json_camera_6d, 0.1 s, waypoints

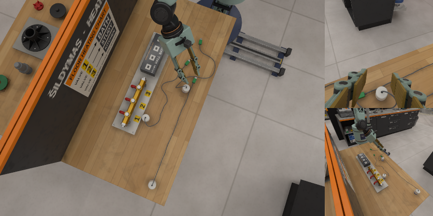R 138 -162 950, 40 60 70, -80 59 -6, 56. Camera 1119, 0 -15 -99
{"arm": {"position": [0.138, -0.162, 0.950], "rotation": [0.447, 0.536, -0.716, -0.802, 0.594, -0.057], "gripper": 0.056}}

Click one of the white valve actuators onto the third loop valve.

{"arm": {"position": [0.129, -0.149, 0.988], "rotation": [0.518, 0.374, -0.769, -0.676, 0.730, -0.100], "gripper": 0.056}}
